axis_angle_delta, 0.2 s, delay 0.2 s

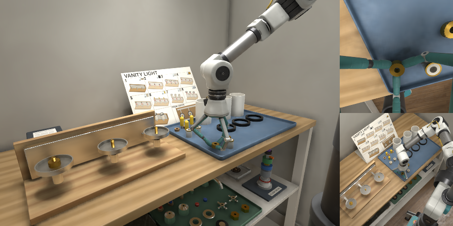R 391 -253 -1, 0 0 -100, -87 -49 0, 21, tips 0 -16 166, 15 9 167, -15 9 166. Base. Camera 36 349 369, 66 -69 -30, -73 -68 -3

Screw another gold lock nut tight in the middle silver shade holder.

position: 1.2 2.6 5.5; rotation: -0.02 0.01 1.00 19.6; gripper: 0.6; thumb: 0.0 0.9 -0.5; index: -1.0 -0.7 -0.6; middle: 1.1 -0.7 -0.6
base: 0.0 0.0 0.0
